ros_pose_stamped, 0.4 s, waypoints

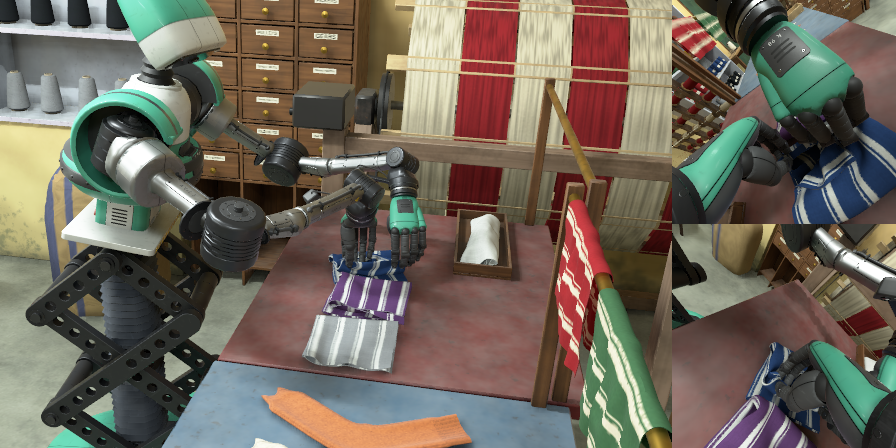R 467 -46 839, 1 -5 -100, -8 100 -5, 1, tips 16 42 122, 21 57 124, 4 58 124, -12 54 122, -28 56 110. L 568 -27 837, 0 -8 -100, -8 99 -8, 0, tips 16 -43 122, 21 -57 125, 4 -58 125, -12 -53 122, -28 -55 109. Base. Camera 478 -1451 1513, -3 92 -39, 100 4 3
right_pose: {position: {x: 0.4665, y: -0.0456, z: 0.8387}, orientation: {x: -0.042, y: 0.999, z: -0.027, w: 0.002}}
right_gripper: {position: 0.0009}
right_thumb: {thumb_x: 0.0158, thumb_y: 0.0417, thumb_z: 0.1219}
right_index: {index_x: 0.0213, index_y: 0.0573, index_z: 0.1244}
right_middle: {middle_x: 0.0036, middle_y: 0.0579, middle_z: 0.1243}
right_ring: {ring_x: -0.0124, ring_y: 0.0544, ring_z: 0.1218}
right_little: {little_x: -0.0280, little_y: 0.0562, little_z: 0.1097}
left_pose: {position: {x: 0.5681, y: -0.0274, z: 0.8372}, orientation: {x: 0.042, y: -0.998, z: 0.040, w: 0.000}}
left_gripper: {position: 0.0000}
left_thumb: {thumb_x: 0.0155, thumb_y: -0.0430, thumb_z: 0.1221}
left_index: {index_x: 0.0205, index_y: -0.0567, index_z: 0.1247}
left_middle: {middle_x: 0.0040, middle_y: -0.0580, middle_z: 0.1247}
left_ring: {ring_x: -0.0123, ring_y: -0.0528, ring_z: 0.1219}
left_little: {little_x: -0.0280, little_y: -0.0551, little_z: 0.1094}
base: {forward: 0.0000, left: 0.0000, turn_left: 0.000}

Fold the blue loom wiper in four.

right_pose: {position: {x: 0.4648, y: -0.0329, z: 0.8638}, orientation: {x: -0.042, y: 0.999, z: -0.027, w: 0.001}}
right_gripper: {position: 0.0000}
right_thumb: {thumb_x: 0.0167, thumb_y: 0.0487, thumb_z: 0.1191}
right_index: {index_x: 0.0210, index_y: 0.0522, index_z: 0.1227}
right_middle: {middle_x: 0.0038, middle_y: 0.0564, middle_z: 0.1237}
right_ring: {ring_x: -0.0123, ring_y: 0.0540, ring_z: 0.1217}
right_little: {little_x: -0.0279, little_y: 0.0561, little_z: 0.1097}
left_pose: {position: {x: 0.5671, y: -0.0192, z: 0.8611}, orientation: {x: 0.042, y: -0.998, z: 0.040, w: 0.000}}
left_gripper: {position: 0.0005}
left_thumb: {thumb_x: 0.0159, thumb_y: -0.0490, thumb_z: 0.1198}
left_index: {index_x: 0.0201, index_y: -0.0506, index_z: 0.1226}
left_middle: {middle_x: 0.0046, middle_y: -0.0553, middle_z: 0.1234}
left_ring: {ring_x: -0.0123, ring_y: -0.0527, ring_z: 0.1219}
left_little: {little_x: -0.0279, little_y: -0.0550, little_z: 0.1094}
base: {forward: 0.0002, left: -0.0001, turn_left: 0.000}
